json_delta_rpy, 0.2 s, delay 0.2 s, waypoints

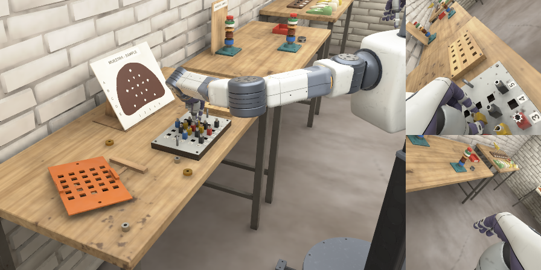R 398 -341 327, 0 0 -100, 88 -48 0, 96, tips 15 -12 123, 21 106 124, 4 106 125, -13 107 122, -28 104 102. L 439 525 50, 3 -2 -100, -64 77 -3, 3, tips 16 -34 124, 16 -59 126, 7 -45 62, -10 -43 56, -22 -42 51. Base. Camera -732 1107 726, 77 -40 -49, -46 -89 0

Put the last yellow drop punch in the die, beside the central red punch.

{"right": {"position": {"x": -0.7, "y": 0.1, "z": 1.1}}, "left": {"position": {"x": 0.0, "y": 0.0, "z": -0.1}, "rotation": {"roll": -0.2, "pitch": 0.0, "yaw": -0.1}, "grip": 0.13, "thumb": {"thumb_x": -0.1, "thumb_y": 7.4, "thumb_z": 0.0}, "index": {"index_x": -1.2, "index_y": -6.7, "index_z": -0.9}, "middle": {"middle_x": 0.0, "middle_y": 1.5, "middle_z": 3.0}, "ring": {"ring_x": 0.0, "ring_y": 2.5, "ring_z": 3.0}, "little": {"little_x": 0.5, "little_y": 2.0, "little_z": 2.0}}, "base": {"forward": 0.1, "left": 0.1, "turn_left": 0.0}}
